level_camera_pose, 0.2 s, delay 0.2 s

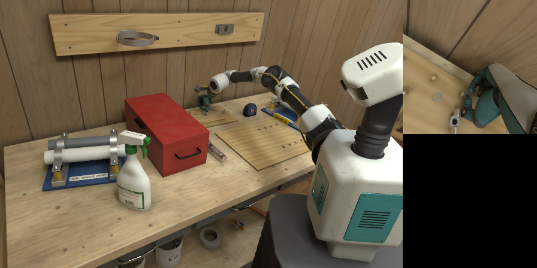R 60 659 1287, 0 100 0, -45 0 90, 4, tips 18 31 107, 19 56 108, 7 43 66, -9 41 59, -21 40 53. Base. Camera 666, 4 53 85, 100 -8 0
R515665572500600500455500590004t500500500i500500500m500500500r500500500l500500500 B500500500

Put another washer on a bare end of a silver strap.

R514646568500600500455500589000t500503499i501495498m500501499r499501499l500501499
